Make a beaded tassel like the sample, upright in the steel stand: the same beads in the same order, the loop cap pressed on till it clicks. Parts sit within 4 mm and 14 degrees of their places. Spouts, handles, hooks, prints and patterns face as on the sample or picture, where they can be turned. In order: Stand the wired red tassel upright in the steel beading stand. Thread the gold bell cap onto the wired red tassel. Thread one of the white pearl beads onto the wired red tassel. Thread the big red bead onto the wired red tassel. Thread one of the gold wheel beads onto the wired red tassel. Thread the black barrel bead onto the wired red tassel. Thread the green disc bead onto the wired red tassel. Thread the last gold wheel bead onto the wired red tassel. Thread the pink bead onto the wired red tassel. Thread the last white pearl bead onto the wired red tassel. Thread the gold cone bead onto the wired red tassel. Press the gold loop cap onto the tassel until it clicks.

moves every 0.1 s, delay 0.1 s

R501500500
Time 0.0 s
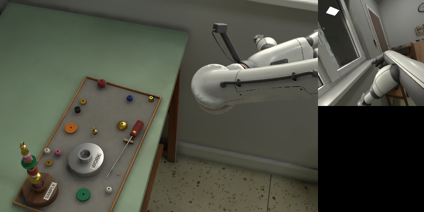C554 R576703453532544584593467482136t521485675i530648677m506649678r482650673l460647646e599632359

B505500500
B516500500
B531500500
B544500500
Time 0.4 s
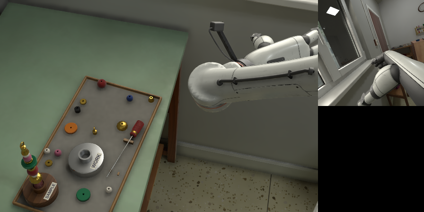C554 R573702455532544584593467482136t521485675i530648677m506649678r482650673l460647646e597632360

B554500500
B557500500
B553500500
B547500500
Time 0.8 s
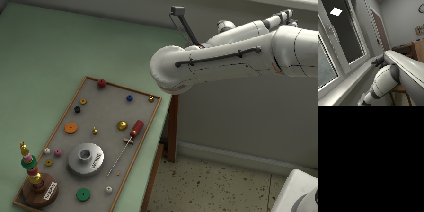C554 R553703468532544584593467482136t521484675i530648677m506649678r482650673l460647646e578632371

B536500500
B521500500
R503498498
hold
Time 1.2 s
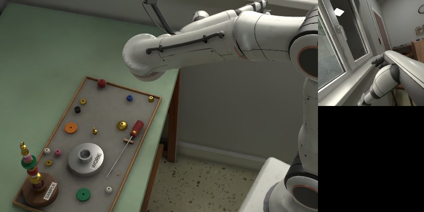C554 R541703475533544584592467481136t521484675i530648677m506649678r482650673l460647646e564632380

hold
hold
hold
hold
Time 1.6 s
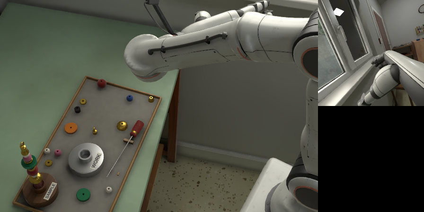C554 R542703474532544584593467482136t521484675i530648677m506649678r482650673l460647646e564632380

hold
hold
Ri499500500m500495500r500499500
Ri496500500m500466495r500478502l501493503
Ri494500500m501428470r501439488l503462509
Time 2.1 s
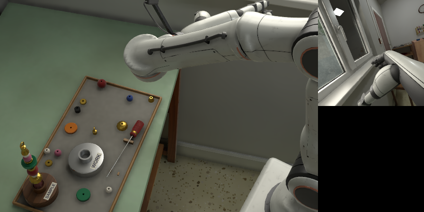C554 R542703474532544584593467482136t521485675i529649677m506645678r482648673l460647646e564632380

Ri493500499m502428443r503414448l509419487
Rm503457441r503436426l509419447
Rm502485465r502475440l505454435
Rm501496488r501498473l502492456
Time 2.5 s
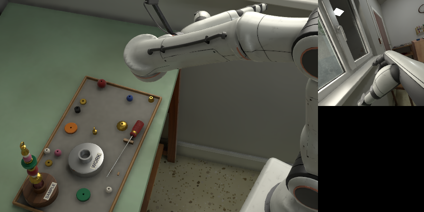C554 R542703474532544584593467482099t521484675i522644678m508565616r485556610l470554614e564632380

Rm500498492l500502484
Rt500501500i499500500m500499494r500500497l501502494
R499502498498497501500t500507501i500494500
R496505496496494502500t500512501i500490500r500500499
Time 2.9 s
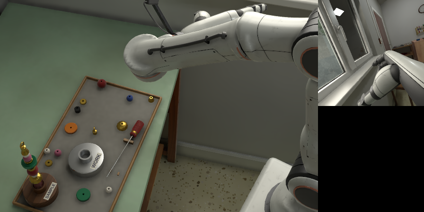C554 R541703474532544584593467482095t522485675i521643678m509562606r486557594l470555585e564632380

R494507494494490503500t499515501i500489500
R493509492492487503500t500513500i500489499
R492510491490485503500t500512500i500489500
R491511491489485503500t500512500i500489500
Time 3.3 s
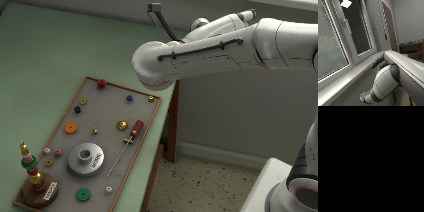C554 R537707471517553583595469501070t521503677i521627678m509562605r486557594l470556584e571631375

R491511491489485502500t500512500i500487499
R490510492490485501500t500511500i500488494
R491510492490485501500t500509497i500488486
R491511492489485500500t500509491i502488480
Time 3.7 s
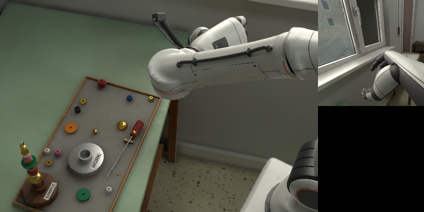C554 R532713467497565576593473526047t521518676i521610674m509562605r486557594l470556584e583630369

R491510492489485499500t501510483i502490486
R491510492490485499500t500506487i502490493
R491510493490485499500t500504490i501492499
R491510493490485498500t502507493
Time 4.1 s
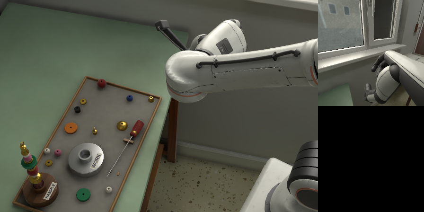C554 R527718463483576563584478550028t522529660i524596657m509561605r486557594l470556584e593631364

R491510493490485497500t502511495
R491510493491485496500t502510498
R491510493491485496500t499497501i500498499
R490510493491485495500t500502498i501492497m500500497r500501497l500500498
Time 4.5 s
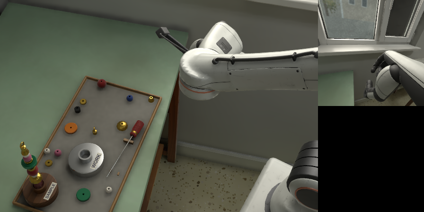C554 R522724459475585546569482570016t524540655i524592657m509561605r486557594l470556584e600632359

R490509493492484495500t500502499i500499500m500501500r500501500l500500501
R491510494493485494500t501505498i500498499l501500500
R491510494493485494500t501503500i500503501r500500502l501500501
R490510493493485494500m500500501
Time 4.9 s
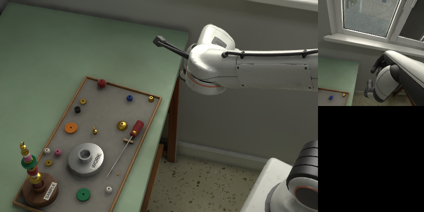C554 R518729455474592530549486586014t524541654i525590656m509562604r486558593l470556584e602633357

R490509493494485493500t500501501
R491510494494485493500
R491510494494485493500i499500500
R490510493495485492500
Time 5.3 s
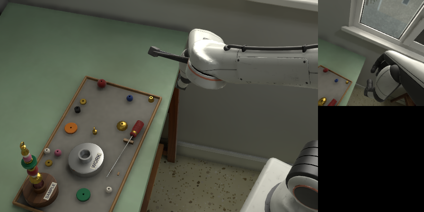C554 R514734451480597515527490596013t524542655i525591656m509562605r486557594l470556585e601633356

R490510493496485492500
R490510493496485492500
R490510494497485492500
R490510494498485492500
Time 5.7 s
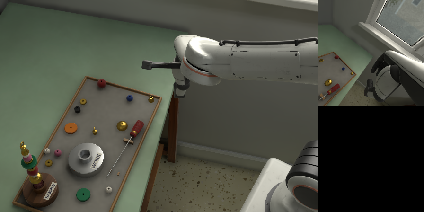C554 R510739448491599506503494600013t524542655i525591656m509562605r486557594l470556585e597632359

R490510493498484492500
R490510493498484492500
R490509493499485492500
R490510493500485492500
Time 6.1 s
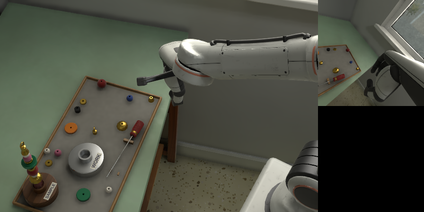C554 R506743445502600503482498598013t524542655i525591656m509562605r486557594l470556585e593631362

R490510493500485492500
R490510493500485492500
R490509492501485492500
R491510492502485492500
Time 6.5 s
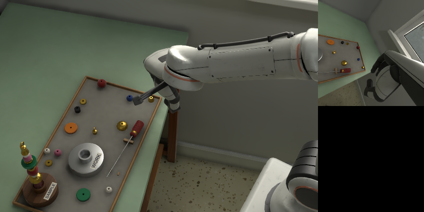C554 R502748442516599505457502590013t524542655i525591656m509562605r486557594l470556585e588630365

R491510493502485492500
R490510493502485492500
R490510493503484492500
R490510492503484493500
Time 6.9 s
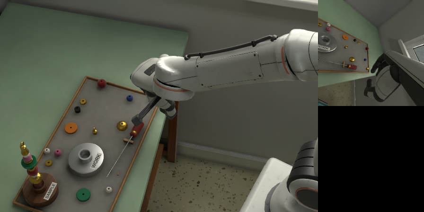C554 R498752439527595514438506578013t524542655i525591656m509562605r486557594l470556585e583630369

R491510492503485493500
R491509493504485494500
R491510493505484494500
R491510492505484494500
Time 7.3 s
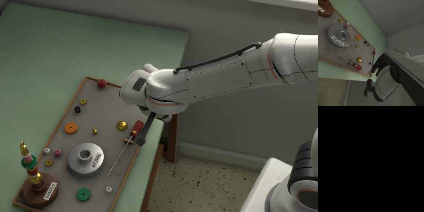C554 R494756436533591527422510562013t524542655i525591656m509562605r486557594l470556585e578630371

R491510492505485494500
R492510493506485494500
R490514494506485495500
R488519495505486496500
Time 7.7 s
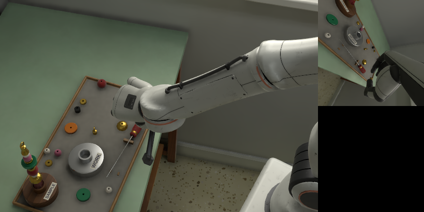C554 R489761434533584543411514543013t524542655i525591656m509562605r486557594l470556585e573630372

R489519498503491498500
R492515500501496500500
R496508501
R499502501
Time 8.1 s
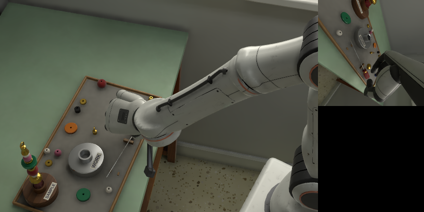C554 R485768433531581550407515533013t524542655i525591656m509562605r486557594l470556585e564632374

hold
hold
hold
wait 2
R502499500
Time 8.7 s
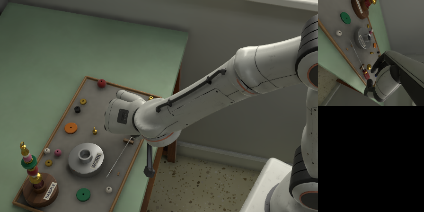C554 R484768433530581550407515533013t524542655i525591656m509562605r486557594l470556585e564632375

hold
hold
hold
R499502501
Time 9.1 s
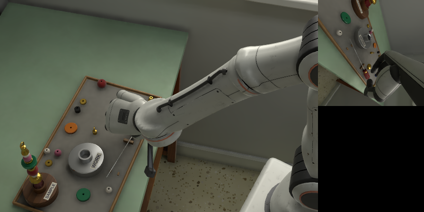C554 R485768433530581550407515533013t524542655i525591656m509562605r486557594l470556585e564632375

R496507502
R494513504
R493516505
R495515503
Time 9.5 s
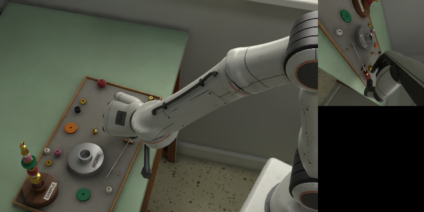C554 R483773435531581550407515533013t524542655i525591656m509562605r486557594l470556585e560633376

R497512501
R499510500
R501508501t500503500i500498500
R501505501t500505500i500496500
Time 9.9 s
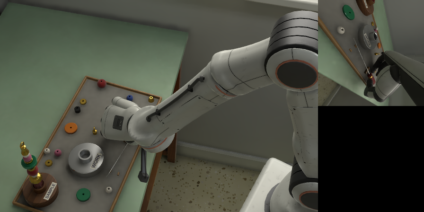C554 R481778435531581550407515533013t524542655i525591656m509562605r486557594l470556585e553635378

R502502500500500500500
Rt500503500i500496501
R503501500t500502500i500496501
Rt500502500i501495500
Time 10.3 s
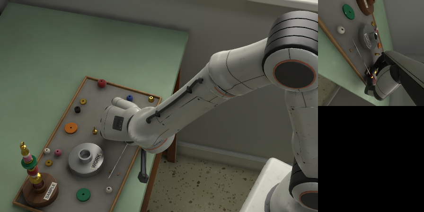C554 R481778435530581550407514533007t524547655i525589657m509562605r486557594l470556585e552635378

Rt500503500i501494500
Rt500503500
Rt500499499i500499499
R503501499t501503498i501496498m500500499r500500498l500500499
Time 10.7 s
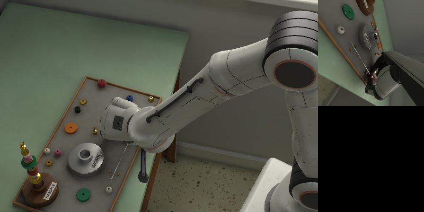C554 R481778435530581550407514533004t524549655i525586657m509562605r486557594l470556585e552635378

R503495499t501507496i501492496m500500495r500500496l500500496
R502487499t502509496i502490496r500500496l501500496
R497478499497501502500t501509496m500500495r500500496l501501496
R492473497492503504500t500507497i501493497m500500496r500500496l501501496
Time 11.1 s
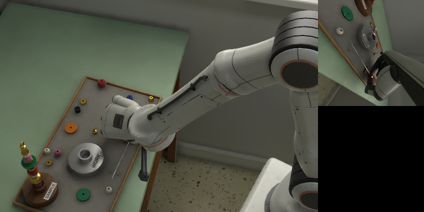C554 R481775435530582549407515533004t525548654i526585657m509562600r486557590l470556581e555635378

R488473496488505505500t500508496i501492496m500500496r500500496
R485476496486506507500t501508497m500500496r500501496l500501497
R483479495486506508500t501509496m500500496r500501496l500501497
R483480495486505508500t501511495i502490495m500500496r500501496l500501497
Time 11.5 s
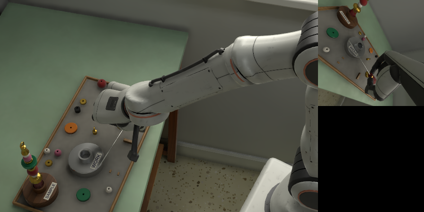C554 R475765432525591532408512538004t524548655i525585657m509562595r486558585l470557577e563632376

R485482495486505508500t501509496i502491496m500500496r499501496l500501497
R486484496486505508500t501511495i502490495m500501497r499501497
R487486495486505508500m500502498r499502498l500501498
R488488495486505509500m500502498
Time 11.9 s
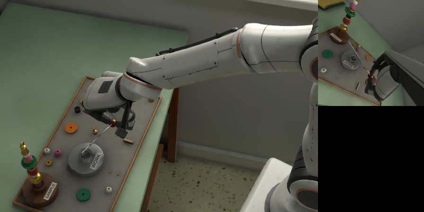C554 R468758429516598511410510542004t524548655i526585657m509563590r486559580l469559573e566632376

R489490494486505509500r500502499
R490492494486505509500
R491493494486504510500
R492494494486504510500
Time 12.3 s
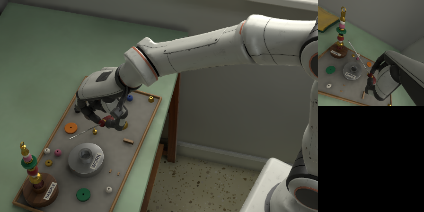C554 R462754425503599490412507546005t524548655i526585657m509564589r486561579l469559572e567632377

R492496494486504510500
R492498493485504510500
R493499493485505511500
R494500493485505511500
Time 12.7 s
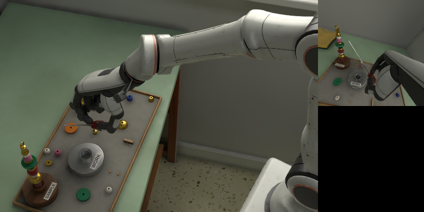C554 R457752421488595470413505550005t524548655i526585657m509564589r486561579l469559572e566632380

R495501493485504511500
R495502493485503512500
R495504492485504513500
R496505492485504512500
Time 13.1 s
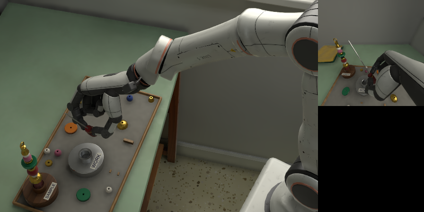C554 R454753417471583452416502554005t524548655i526585657m509564589r486561579l469559572e563633384

R496506492485503512500
R496508492486503512500
R497511493486503512500
R499513495490502509500
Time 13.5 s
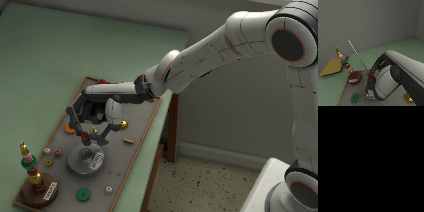C554 R450755413455565438418499558005t524548655i526585657m509564589r486561579l469559572e557636392

R500514497495502505500
R501509498
hold
Rt502510496i501491496
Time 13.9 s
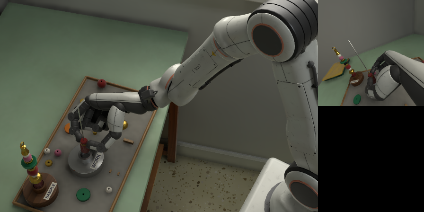C554 R450759412450557435420497559005t524548655i526585657m509564589r486561579l469559572e551641398

Rt501507497i500494497
Rt501505498i500495498
hold
hold
hold
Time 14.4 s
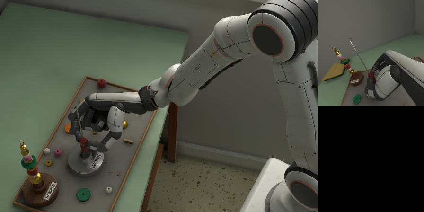C554 R450759412450557435420498559005t525548655i525585657m509564589r486561579l469559572e551641398

R500500499499500500500
R499501497
R499502497499499499500
R499502497
R500503498499500500500
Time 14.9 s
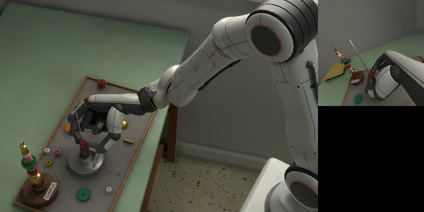C554 R449760411451557434419499559005t525548655i525585657m509564589r486561579l469559572e550641399

R501505499
R501508500
R501510500
R501511500
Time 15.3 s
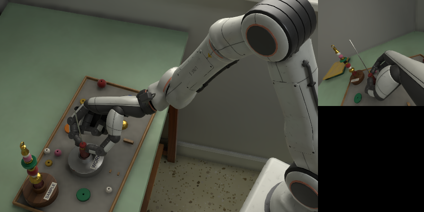C554 R449762410451556433419500559005t525548655i525585657m509564589r486561579l469559572e548642400

R501508500
R501505500
hold
hold
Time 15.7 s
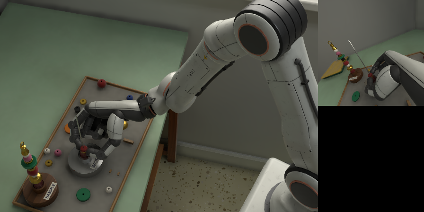C554 R449766410451556433419500559005t525548655i525585657m509564589r486561579l469559572e546645402

Rt500504498i501496498
R501499499t500501499i500499499
Rt500499500i500501500
Rt500498500i500502500
Rt500498500i500502500
Rt500497500i499503500
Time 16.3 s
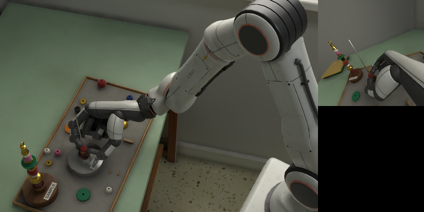C554 R449766410451556433419500559006t525547655i525586657m509564589r486561579l469559572e546645402

Rt500496500i499505500m500498507r500497504l500499502
Rt500496500m500499508r500497509l501497508
Ri500502500m500499508r500497509l501498506
Rm500500509r500499504l502497505
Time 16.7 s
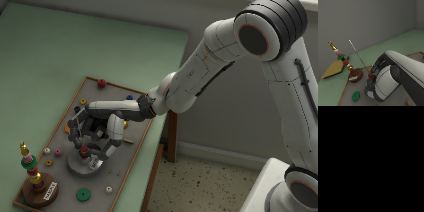C554 R449766410451556433419500559012t525543655i524591657m509562595r486558584l469557575e546644402

Rm500499508r500500503l501498504
Rr500500503
R501500501m500500503r500500503
R504498504r500500503l500501502
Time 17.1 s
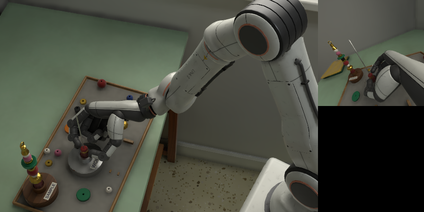C554 R449766410451556433419500559013t525542655i525591657m509562604r486557590l470554582e546645402

R508497509501501500500t499498500i499503500
R514498515501503499500t499494500i499506500l500501502
R520500519501506499500
R525504521503510497500
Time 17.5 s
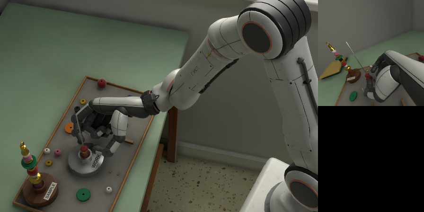C554 R452766414450557435420500561017t524540655i524594657m509562605r486557593l470555584e548644403

R527507521505513495500t500499500
R527507520507513493500
R525505519508512492500
R524502518508510490500
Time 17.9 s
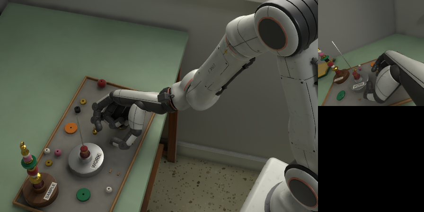C554 R463769424443564448432500574022t524536655i524597657m509562606r486557593l470556585e555640400

R522501518509508488500
R518502518508506488500
R513504516507505490500
R505506513505503494500
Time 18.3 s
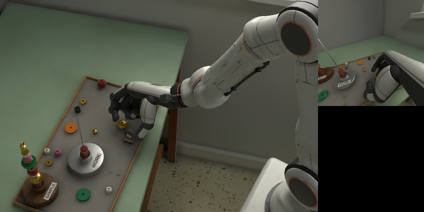C554 R472771433449577463442500582022t524536655i524597657m509562606r486557593l470556585e562635393

R500507509
R498505505501500498500
hold
hold
